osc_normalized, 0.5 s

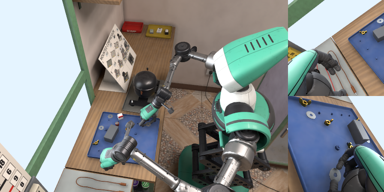R 473 7 820, -1 0 -100, 82 58 -1, 13, tips 18 27 106, 18 66 107, 6 44 65, -10 41 58, -21 41 53. L 562 343 1002, -21 -12 -97, -98 9 20, 40, tips 15 -19 124, 24 -74 125, 7 -74 125, -10 -40 66, -21 -39 60. Base. Camera 393 747 1848, 9 -68 -73, -99 -14 0

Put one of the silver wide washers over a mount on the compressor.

[0.114, -0.344, 0.612, 0.001, -0.001, 0.094, 1.00, 0.000, 0.000, 0.000, 0.000, 0.000, 0.000, 0.000, 0.000, 0.000, -0.006, 0.004, -0.004, 0.000, 0.000, 0.000, 0.000, 0.000, 0.000, 0.000, 0.000, 0.000, 0.18, 0.000, 0.000, 0.000, 0.000, 0.000, 0.000, 0.000, 0.000, 0.000, 0.000, 0.000, 0.000, 0.000, 0.000, 0.000, 0.000, 0.000, 0.000]
